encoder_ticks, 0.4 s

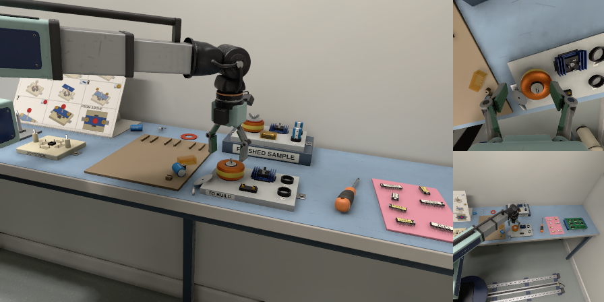R joints -41 86 100 100 1 -84 146, 548 446 70, 2 4 -100, 97 -26 0, 77. Torso joints 700. Base. Camera 734 -294 388, -23 90 -38, 96 27 6
1576,3031,100,100,2062,1092,3711,77,700,0,0,2048

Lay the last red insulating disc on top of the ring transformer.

1470,3041,92,92,2102,1158,3788,77,700,0,0,2048
